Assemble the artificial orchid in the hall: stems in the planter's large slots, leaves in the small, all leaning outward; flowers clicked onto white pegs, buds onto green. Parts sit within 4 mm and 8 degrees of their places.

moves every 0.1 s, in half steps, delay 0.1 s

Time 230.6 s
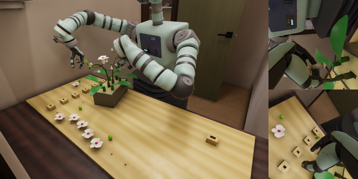C530 R417573451483592465559538571017t513519605i512561605m506536562e426514519 L479571441444575534450502413005t512478590i516458591m505463554e547569378

L502486501
L502484501
hold
hold
hold
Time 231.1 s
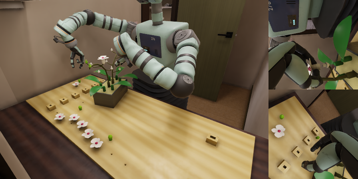C530 R417573451483592465559538571017t513519605i512561605m506536562e426514519 L480569441444575534450502413005t512478591i516458591m505463554e546568377

L504498499504500505500
L507500496507500509500
L506504498
L502506501
L499504504
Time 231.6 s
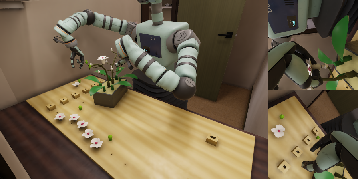C530 R418573451483592465559538571017t513519605i512561605m506536562e426514519 L480569441441572536450502413005t512478591i516458591m505463554e549571377

L500502506
L500500506
L499500504
L501502502
L502504501
